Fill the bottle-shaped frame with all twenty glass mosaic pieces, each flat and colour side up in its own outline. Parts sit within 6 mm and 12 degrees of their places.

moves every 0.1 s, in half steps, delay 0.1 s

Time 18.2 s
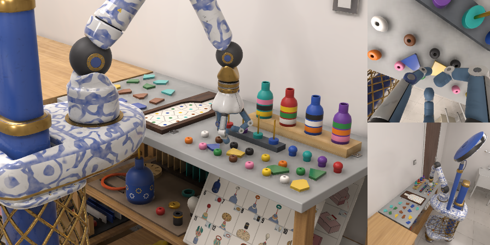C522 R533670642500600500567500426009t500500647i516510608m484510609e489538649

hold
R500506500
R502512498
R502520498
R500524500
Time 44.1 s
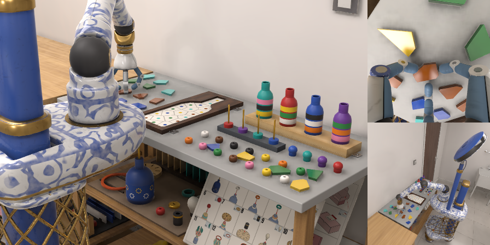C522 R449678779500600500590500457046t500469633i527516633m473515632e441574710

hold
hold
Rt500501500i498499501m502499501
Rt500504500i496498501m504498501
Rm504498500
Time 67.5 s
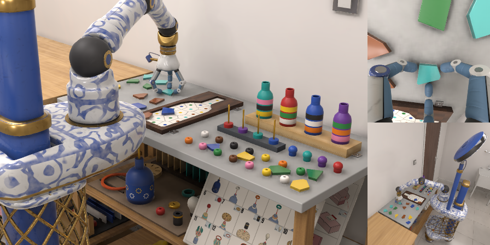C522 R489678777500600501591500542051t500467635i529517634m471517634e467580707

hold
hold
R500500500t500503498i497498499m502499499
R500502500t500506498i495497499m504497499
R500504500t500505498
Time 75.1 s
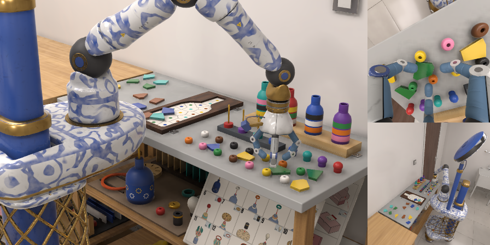C522 R563673610499600501519500598049t500468633i528516633m472516633e503556604

R502500498500500500500
hold
hold
R500502502t500498502i501501502m499501502
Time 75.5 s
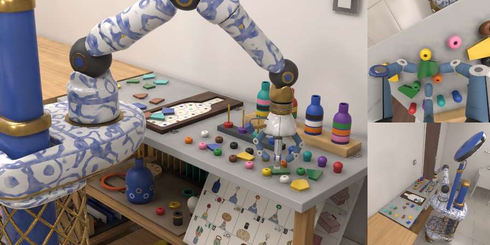C522 R564673608499600500518500598049t500468633i528516633m472516633e504557604

R500504502
R500510502500500498500
R500514502
R500518500
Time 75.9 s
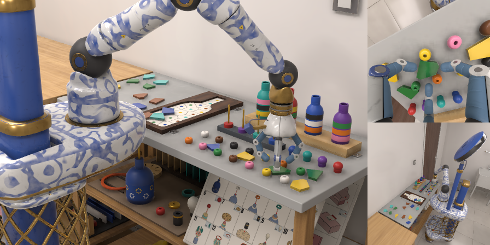C522 R564674609500600500518500598052t500466635i529517635m471517635e504557604

R500518500
R500516500
R500512500
hold
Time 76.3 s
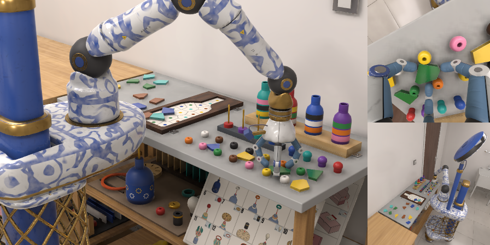C522 R564678609500600500518500598052t500466635i529517635m471517635e506559604

hold
hold
R500502502t500506497i496497497m504497497
hold
R500504500i496498498m504498498
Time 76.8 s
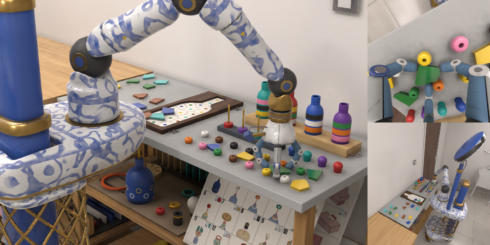C522 R564679609500600500518500598050t500467635i529517635m471517635e506559604

Rt500497501i501500500m499500500
R500502500t500499501i498499499m502499499
hold
Rt500503498i496498498m504498498
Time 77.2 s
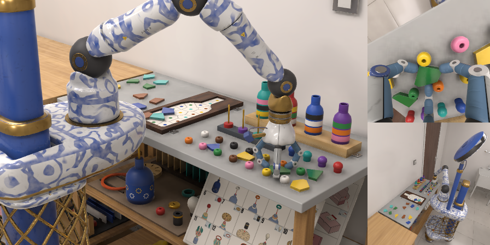C522 R564679609500600500518500598047t500468634i527515633m473516633e506560604

hold
R500494500
R500486500
R500480500
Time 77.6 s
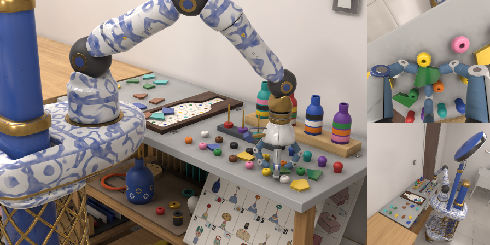C522 R564679609500600500518500598044t500469633i526515632m474515632e506560604

R500476502
R495466507502502502500t500501499
R486458516505508505500
R468468542505520505500
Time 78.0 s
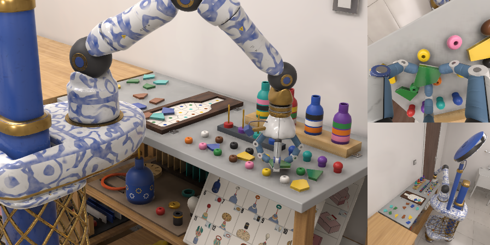C522 R564674609500600501519499598044t500469633i526515632m474515632e504556604

R449484570503530504500
R434496590503538504500
R427498599503544504500
R424500601503546506500
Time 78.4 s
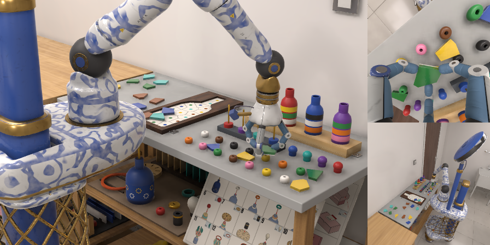C522 R554670623498600504538497592044t500469632i526515632m474515632e500548611

R424500603503546506500
R424500603503546506500
R424500603503546506500
R426500603503544508500
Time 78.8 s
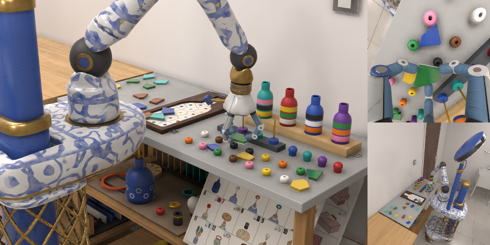C522 R538670645496600507567497574044t500469632i526515632m474515632e495541625

R426500601503544508500
R424500601501544508500
R424500601501544508500
R424502601503546508500
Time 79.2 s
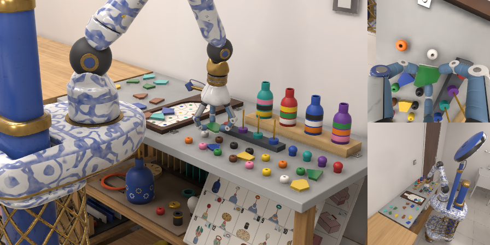C522 R522670668494599510588500548044t500469632i526515632m474515632e490537639

R426504603503546508500
R424506603501544508500
R426508601501544508500
R431506594501542508500
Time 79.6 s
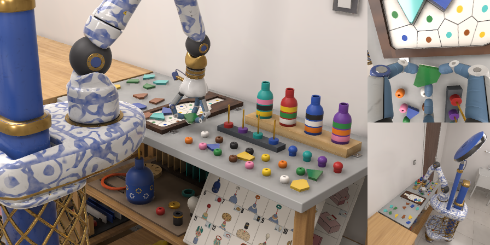C522 R506671690493599513599505516044t500469632i526515632m474515632e484537654

R441506581503536508500
R459504555501524506500
R478502529502512502500
R493500511502504500500
